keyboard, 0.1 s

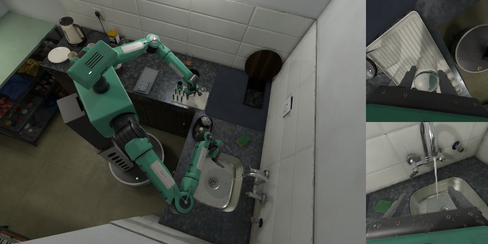R 310 1135 286, 71 57 -42, -51 0 -86, 100. L 114 1303 842, 1 100 0, -87 1 -50, 53. Base. Camera 2223, 3 91 42, 100 -4 0

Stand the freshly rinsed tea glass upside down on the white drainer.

L> x10
